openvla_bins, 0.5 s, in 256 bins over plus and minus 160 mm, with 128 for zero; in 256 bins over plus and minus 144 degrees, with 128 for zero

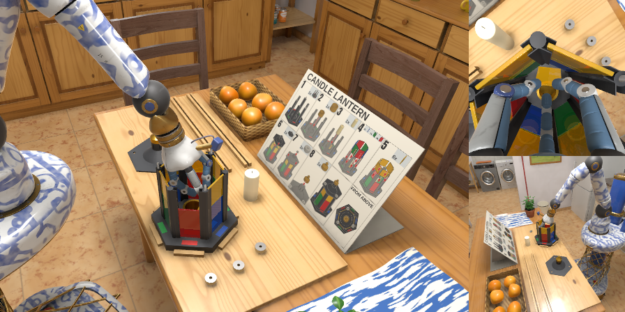R -80 79 941, 34 77 54, -60 62 -51, 22, tips 0 -19 146, 16 9 146, -17 9 146. Base. Camera 763, 3 -79 -61

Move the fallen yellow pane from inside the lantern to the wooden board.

129 136 133 128 128 128 39 128 128 128 128 128 128 128 128 128 128 128 128
